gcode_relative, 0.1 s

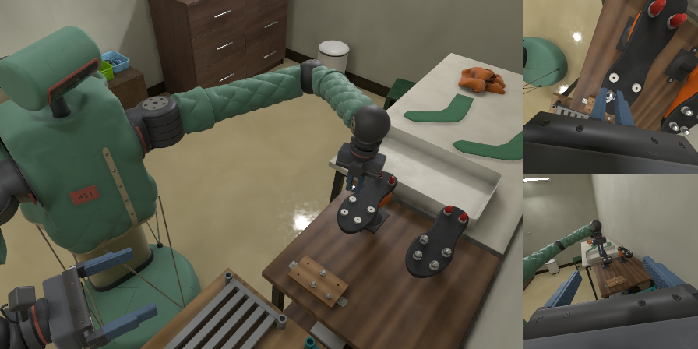R 620 -82 407, 17 98 -7, 98 -17 9, 110. L 620 510 215, 0 0 -100, 94 33 0, 15. Camera 969 -133 928, -54 48 -70, 66 75 1

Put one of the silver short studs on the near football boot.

T2 G91 G1 X-0.1 Y2.9 Z-3.2 A-0.2 B0.2 C1.0 S6.4
